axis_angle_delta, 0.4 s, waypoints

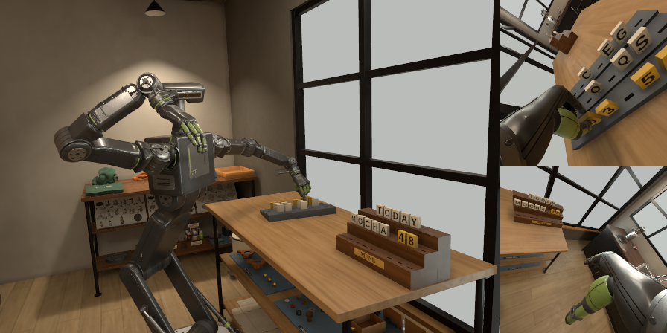R 303 -386 466, 0 0 -100, 100 0 0, 96, tips 15 -12 123, 21 106 124, 4 106 125, -13 107 122, -28 104 102. L 370 649 66, 23 10 -97, -59 80 -6, 0, tips 15 -34 124, 16 -56 125, 6 -43 71, -10 -40 63, -21 -39 56. Base. Camera 920 -1311 566, -40 90 -15, 92 40 -6

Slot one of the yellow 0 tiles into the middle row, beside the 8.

right position: -0.1 0.0 0.0
left position: 2.5 -0.5 6.2; rotation: -0.03 0.01 1.00 14.7; gripper: 0.0; thumb: 0.1 -1.5 -0.5; index: 0.2 1.3 -0.5; middle: 0.0 0.0 -0.4; ring: 0.0 0.0 -0.4; little: 0.0 -0.1 -0.3
base: 0.0 0.0 0.0
